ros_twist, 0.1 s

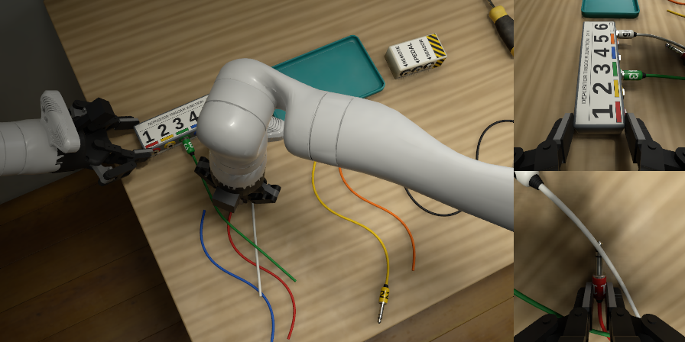R 571 86 25, 0 0 -100, -69 -73 0, 11. L 706 209 44, 5 -76 -64, -100 -7 0, 50. Camera 336 185 885, 28 -16 -95, -38 -93 4

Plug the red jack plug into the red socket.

right_twist: {linear: {x: -0.045, y: 0.055, z: 0.096}, angular: {x: 0.04, y: -0.02, z: 0.04}}
right_gripper: {position: 0.000}
left_twist: {linear: {x: 0.000, y: 0.000, z: 0.000}, angular: {x: 0.00, y: 0.00, z: 0.00}}
left_gripper: {position: 0.040}
